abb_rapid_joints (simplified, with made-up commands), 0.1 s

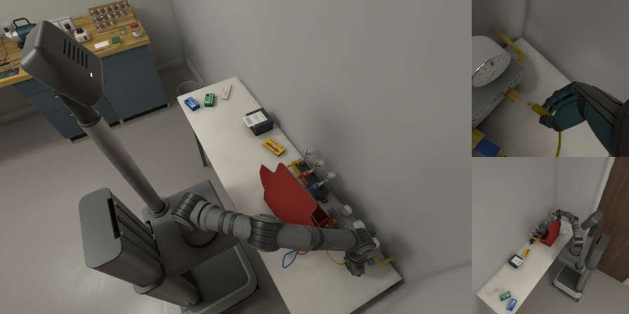R joints 54 66 34 58 -49 61 81, 501 -343 56, 7 40 -91, -10 -91 -41, 7, tips 12 28 104, 20 49 105, 6 48 105. Torso joints 576. Base. Camera 86 -365 1042, 22 54 -82, 89 -45 -6
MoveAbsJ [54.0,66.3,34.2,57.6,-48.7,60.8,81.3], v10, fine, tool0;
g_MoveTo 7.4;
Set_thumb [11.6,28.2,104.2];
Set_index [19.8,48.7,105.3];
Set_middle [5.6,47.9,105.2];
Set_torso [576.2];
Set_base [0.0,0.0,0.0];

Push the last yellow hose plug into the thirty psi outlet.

MoveAbsJ [53.2,68.2,34.0,56.0,-48.4,60.5,81.0], v100, fine, tool0;
g_MoveTo 0.0;
Set_thumb [15.2,43.6,98.8];
Set_index [18.3,38.9,101.6];
Set_middle [4.9,42.9,103.3];
